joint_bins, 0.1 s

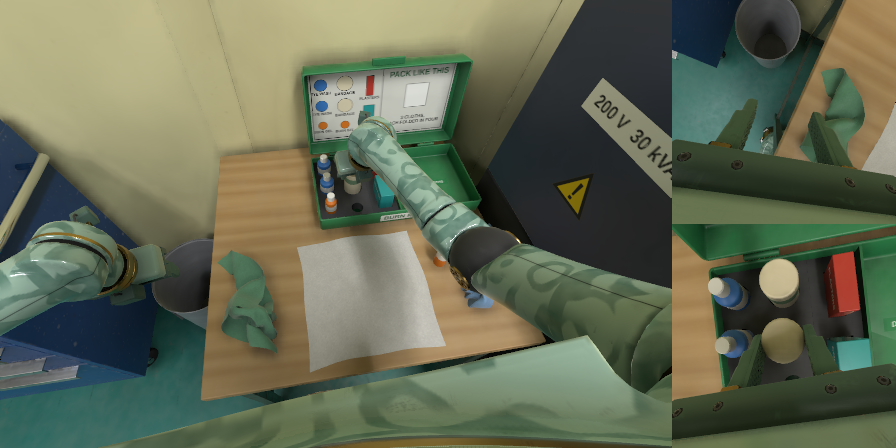R joints 42 4 -25 58 32 -78 40, 631 -165 87, 47 2 -89, 4 -100 0, 43. L joints 36 56 -58 127 69 -103 102, 393 259 159, 34 6 -94, 15 -99 -1, 60. Torso joints 416. Base. Head -11 56. Camera 111 -14 660, 55 -11 -83, -20 -98 0

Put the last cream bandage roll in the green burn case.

128 128 128 126 128 130 127 89 128 128 128 128 128 128 128 139 128 128 128 128 128 128
